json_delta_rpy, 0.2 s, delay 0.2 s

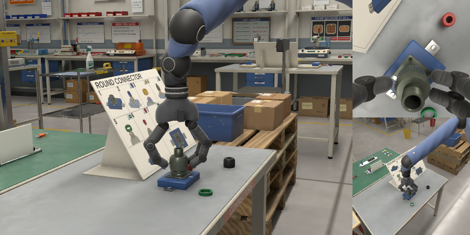R 704 38 901, -1 0 -100, -71 -71 1, 54, tips 0 -39 163, 15 38 165, -15 38 165. Camera 80 1022 1246, 53 -83 -19, -84 -54 -2

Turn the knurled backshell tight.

{"arm": {"position": {"x": 0.5, "y": 0.8, "z": 0.3}, "rotation": {"roll": -0.2, "pitch": 0.1, "yaw": 21.6}}}
